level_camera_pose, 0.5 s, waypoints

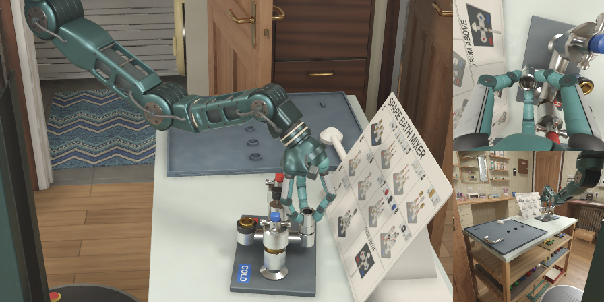R 158 845 1265, 7 98 -19, -91 14 40, 25, tips 0 -21 153, 18 10 151, -18 10 151. Base. Camera 956, 0 48 88, 100 1 0
R539711566507598481409514540025t500500500i500500500m500500500 B500500500

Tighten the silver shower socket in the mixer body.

R540711566508598481408514538029t500497500i502502501m498501501
